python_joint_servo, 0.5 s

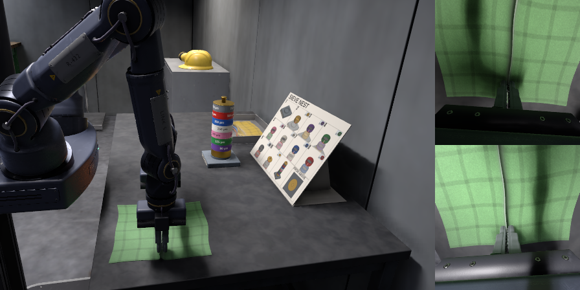R joints 11 47 -15 121 -54 10 -54, 348 -295 13, 0 0 -100, 100 -6 0, 2. L joints -41 74 0 93 -32 30 -22, 359 -115 13, 0 0 -100, -100 5 0, 3. Torso joints 573. Base. Camera 302 -970 552, 23 90 -37, 97 -23 5
right.servo_j([0.190, 0.821, -0.259, 2.114, -0.949, 0.168, -0.938])
right.gripper.move(0.002)
left.servo_j([-0.715, 1.286, 0.005, 1.627, -0.555, 0.532, -0.386])
left.gripper.move(0.003)
torso.move(0.573)
base.move(0.000, 0.000, 0.000)

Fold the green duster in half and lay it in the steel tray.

right.servo_j([0.246, 0.673, -0.145, 2.155, -0.894, 0.303, -1.012])
right.gripper.move(0.000)
left.servo_j([-0.717, 1.186, 0.035, 1.664, -0.536, 0.601, -0.401])
left.gripper.move(0.004)
